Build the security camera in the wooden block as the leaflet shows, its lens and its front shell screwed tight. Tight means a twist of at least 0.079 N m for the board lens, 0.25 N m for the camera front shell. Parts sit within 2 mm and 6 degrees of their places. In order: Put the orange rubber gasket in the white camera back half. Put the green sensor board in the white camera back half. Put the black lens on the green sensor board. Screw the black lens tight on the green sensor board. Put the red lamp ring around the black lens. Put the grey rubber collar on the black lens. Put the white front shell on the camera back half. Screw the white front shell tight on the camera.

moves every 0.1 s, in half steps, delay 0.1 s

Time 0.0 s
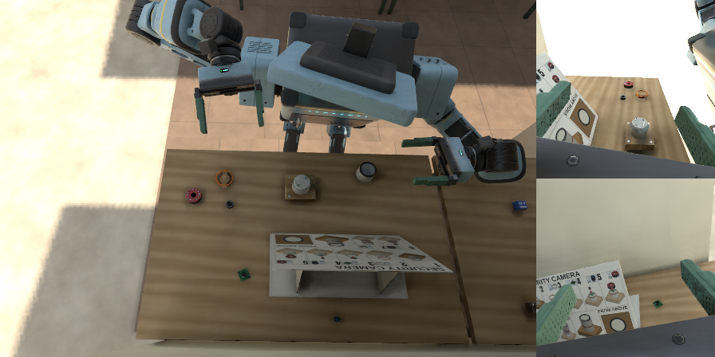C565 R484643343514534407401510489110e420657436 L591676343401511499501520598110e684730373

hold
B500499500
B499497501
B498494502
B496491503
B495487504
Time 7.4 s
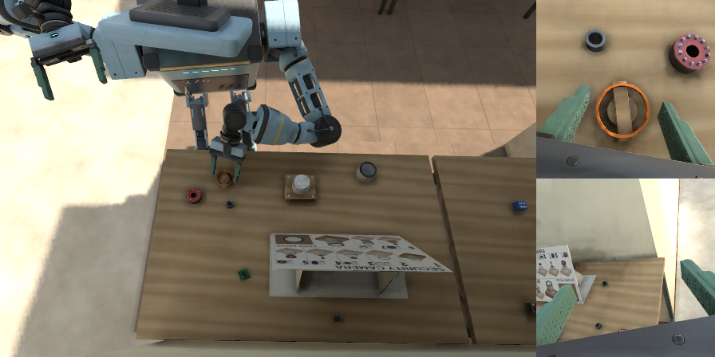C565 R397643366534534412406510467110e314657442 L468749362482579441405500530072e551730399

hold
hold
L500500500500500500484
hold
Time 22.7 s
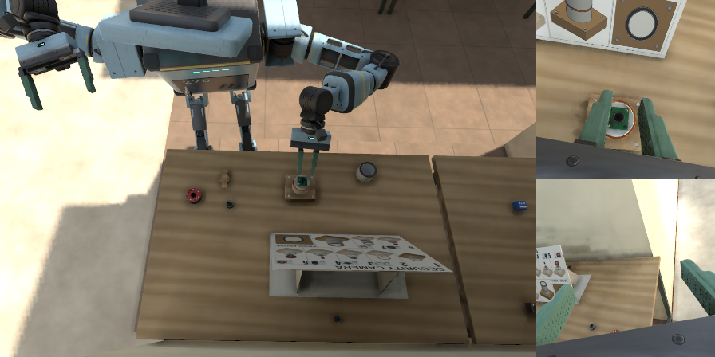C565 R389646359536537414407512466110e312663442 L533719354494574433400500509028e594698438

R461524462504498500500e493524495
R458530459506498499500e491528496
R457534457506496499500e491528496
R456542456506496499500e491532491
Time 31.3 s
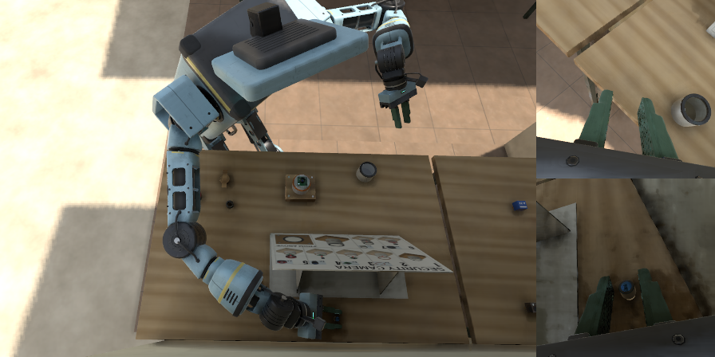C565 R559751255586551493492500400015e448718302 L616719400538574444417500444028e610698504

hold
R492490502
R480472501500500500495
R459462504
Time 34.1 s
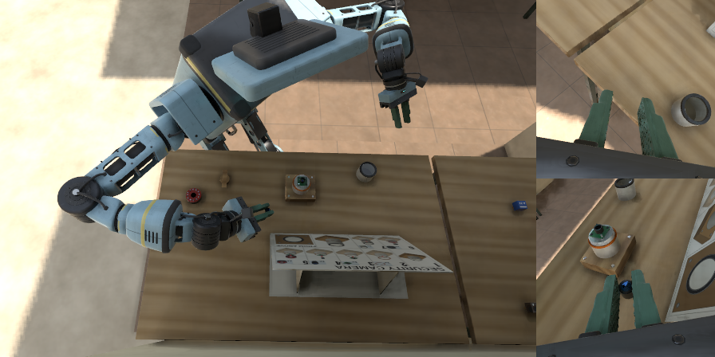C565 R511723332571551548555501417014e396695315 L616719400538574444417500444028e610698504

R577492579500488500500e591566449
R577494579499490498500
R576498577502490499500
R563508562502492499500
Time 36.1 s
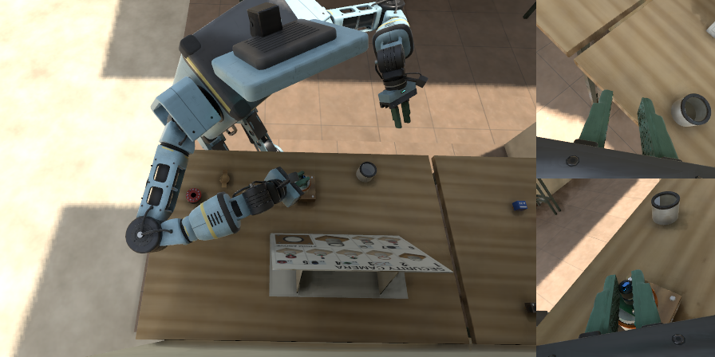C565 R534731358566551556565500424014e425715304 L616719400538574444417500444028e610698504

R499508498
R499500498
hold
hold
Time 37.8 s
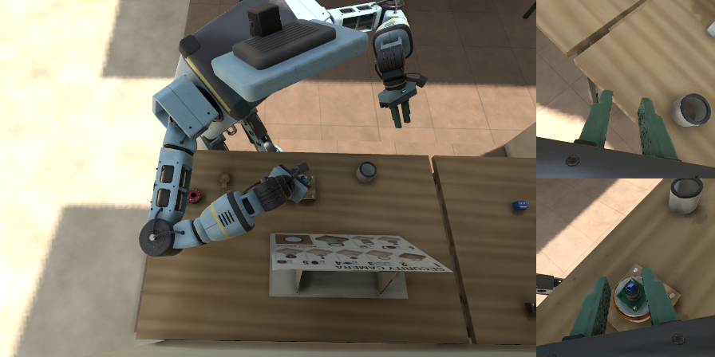C565 R532727358538573557584498446031e442711301 L616719400538574444417500444028e610698504

R488504499459420520500
R490504499463414511500e606468507
R492502498468412504500e593468512
R495500498471410497500e577462513
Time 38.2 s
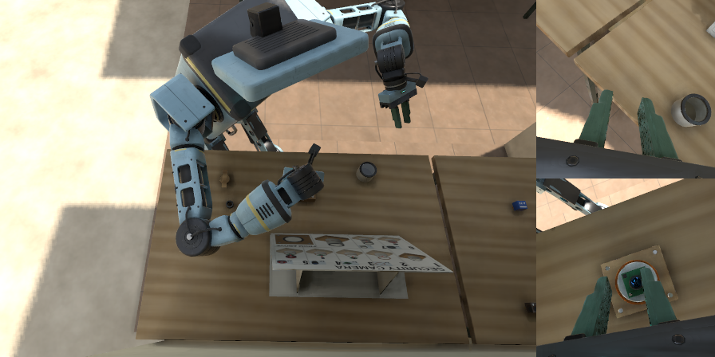C565 R530728357498590544600499507032e465704302 L616719400538574444417500444028e610698504

R496500497474410494500e561436512
R500500496476410490500e544422510
R502500495479410486504e533428512
R503498496484410483500e525440512
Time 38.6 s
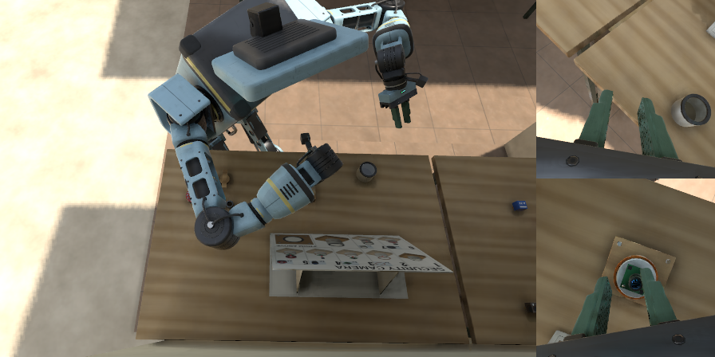C565 R530728356483597519573500568032e475690304 L616719400538574444417500444028e610698504

R505496497488410482500e516458509
R508498498491408482497e511466508
R508498498494408480500e500468504
R507498501497408481500e492488498
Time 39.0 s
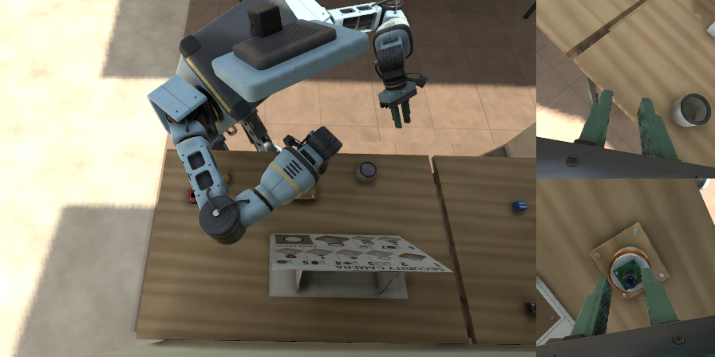C565 R531727356489599502513500599033e478682306 L616719400538574444417500444028e610698504

R505498502500414484500
R507498501502430487500
R505500502501450490500
R503500501502474495504
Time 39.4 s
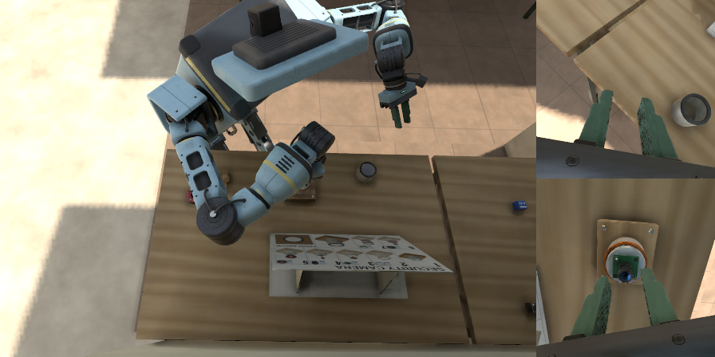C565 R533727356499600499461500592033e476684305 L616719400538574444417500444028e610698504

hold
R500500500500500500497
hold
hold
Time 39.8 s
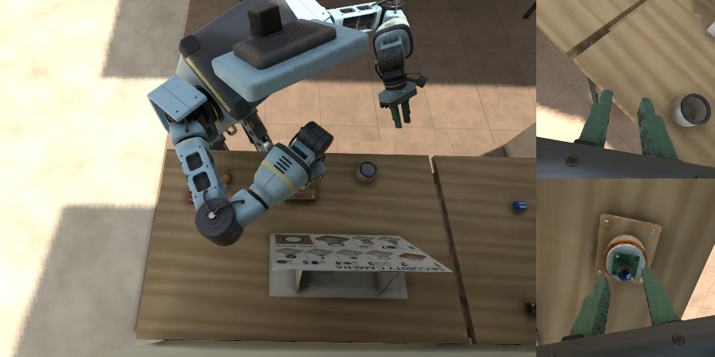C565 R533727356500600500458500591033e476684305 L616719400538574444417500444028e610698504

hold
R500512500500500500495
R502524499502500499490
R502528499e497508499
R500524500e497504499
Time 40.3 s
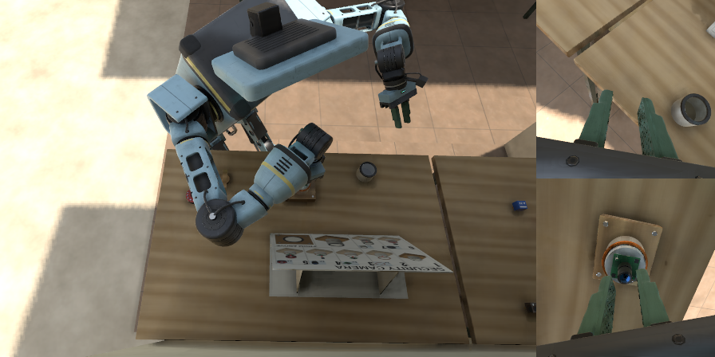C565 R533730356500600500458500591023e475686304 L616719400538574444417500444028e610698504

R498514501e500506500
hold
hold
hold
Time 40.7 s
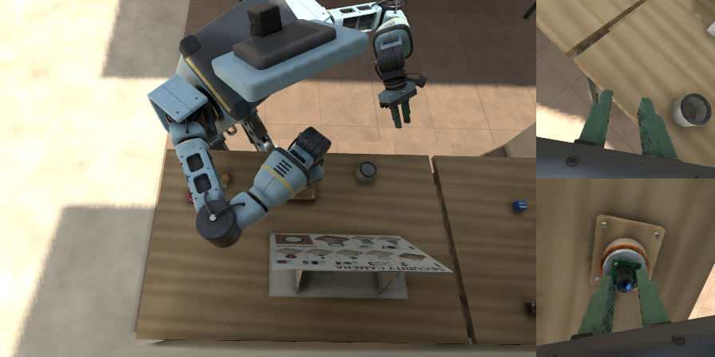C565 R533733356500600500458500591023e475687304 L616719400538574444417500444028e610698504

R500500500500500500486
hold
hold
hold
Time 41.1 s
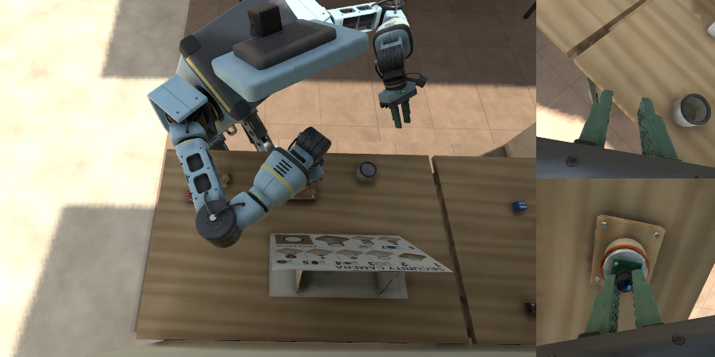C565 R533733356500600500458500591015e475687304 L616719400538574444417500444028e610698504

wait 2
R502500499500538500500
R502502499500578500500
R500502500500598500500
R500502500500604500500e498486501
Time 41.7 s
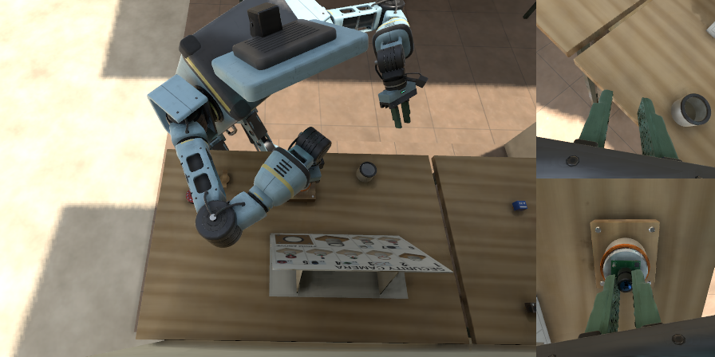C565 R533733356500600500494500600015e475686304 L616719400538574444417500444028e610698504

R500502500501608502500
R500502500501608502500
R500502500500608500500
R500502500500608500500e498488501
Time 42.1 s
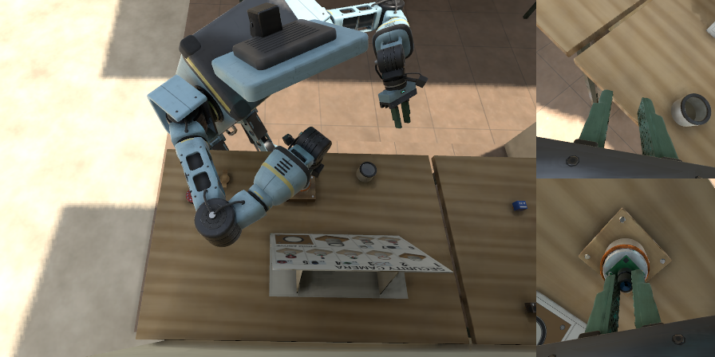C565 R533733356500600500568500574015e475684304 L616719400538574444417500444028e610698504

R500502500501608502500
R500500500501610502500
R500502500500610500500e499484503
R500502500500608500500
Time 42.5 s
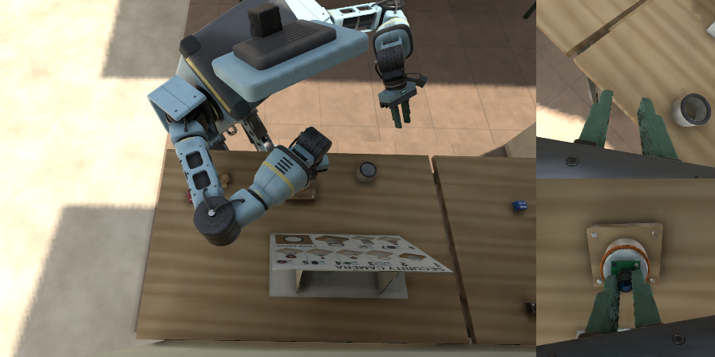C565 R533733356500600500600500501015e475681305 L616719400538574444417500444028e610698504

R500502500500608500500
R500500500500608500500e496490502
R500500500502608499500
R501500502503608501500e496484502
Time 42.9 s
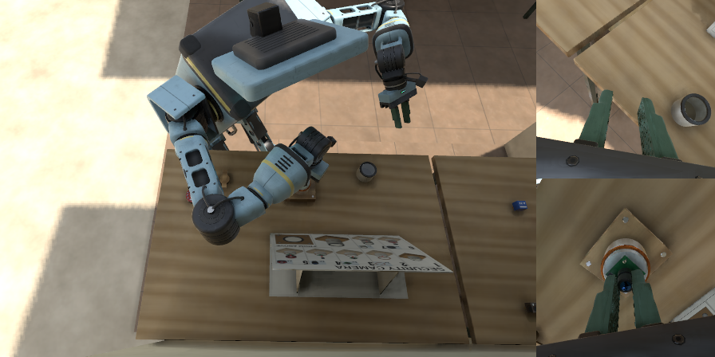C565 R533733356500600500569500428015e474679305 L616719400538574444417500444028e610698504

R501502502501608502500
R501502502500608500500
R501500502500608500500
R501500502501608502500e499484503
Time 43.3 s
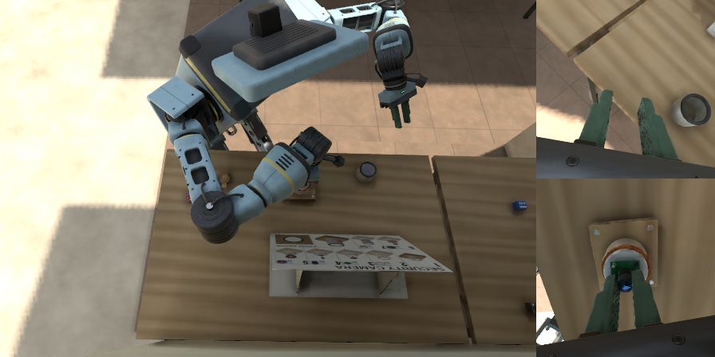C565 R533733356500600500495500400015e474676305 L616719400538574444417500444028e610698504

R501500502503608501500
R501500502502608499500
R500500500500608500500e498480505
R501500502501608502500
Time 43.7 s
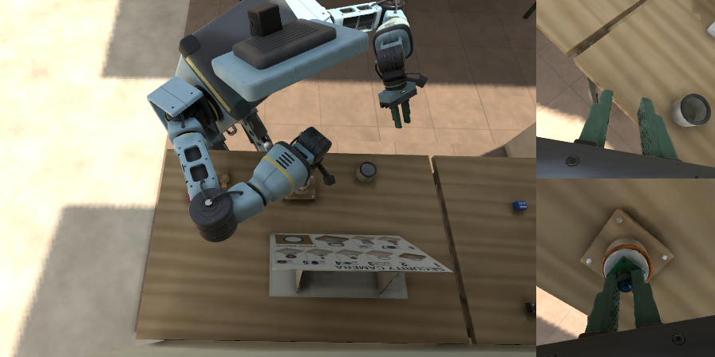C565 R533733356500600500424500435015e473672306 L616719400538574444417500444028e610698504

R501500502501610502500
R501500502500610500500
R501500502500608500500e498480505
R501500502502600499500
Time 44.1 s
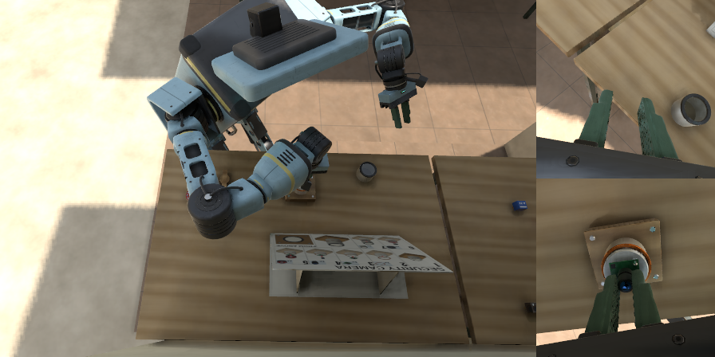C565 R533733356500600500401500511015e473668307 L616719400538574444417500444028e610698504

R501500502502562499500
R501500502500522500500
hold
hold
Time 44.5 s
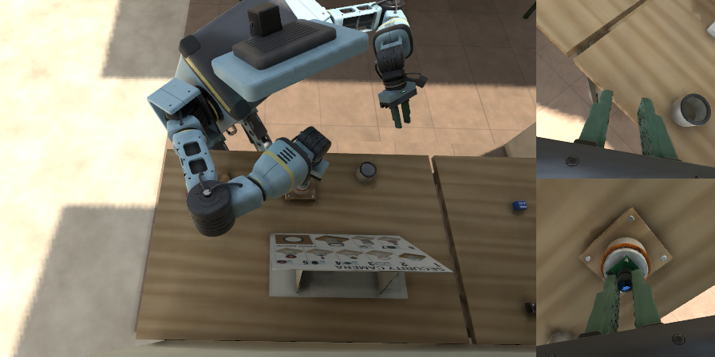C565 R533733356500600499412500547015e473667308 L616719400538574444417500444028e610698504

R500500500502494499514
R500500500502482499508
R501500502500446500500
R500500500500412500500e500512496
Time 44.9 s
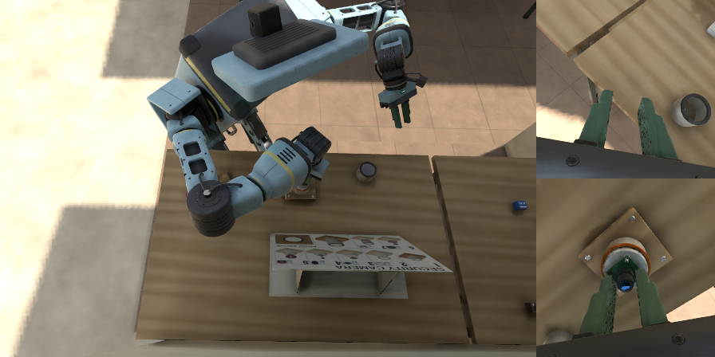C565 R533733356500600500407500537023e473668307 L616719400538574444417500444028e610698504

R500500500500396500500
R499500498499394498500
R500502500499394498500
R500502500500392500500e500512496
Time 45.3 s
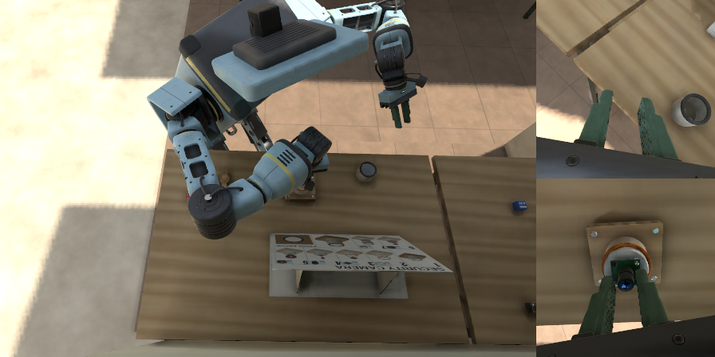C565 R533733356500600500407500462023e473672306 L616719400538574444417500444028e610698504

R500500500500392500500
R500500500499394498500
R499500498499394498500
R499500498499392498500e502512499
